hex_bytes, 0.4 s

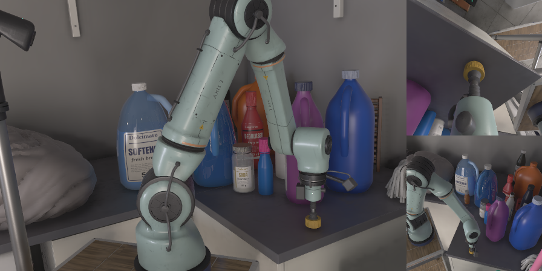R 252 468 962, 0 100 0, -34 0 -94, 0. Camera 496, -2 23 97, 100 7 0

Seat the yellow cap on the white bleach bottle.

7FE8015F6800800800FFF
